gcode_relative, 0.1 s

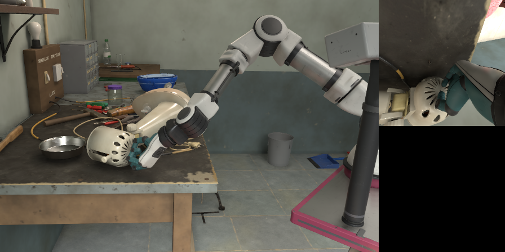R 860 362 58, 98 16 -8, -14 46 -88, 6, tips 17 32 106, 18 62 108, 6 43 73, -10 40 65. Camera 87 989 457, 62 -73 -30, -76 -65 3

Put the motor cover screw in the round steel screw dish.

G91 G1 X0.5 Y-0.2 Z-0.2 A0.0 B0.0 C0.0 S0.0
M100 (thumb) 0.0 2.5 0.0
M100 (index) 0.0 -2.4 0.0
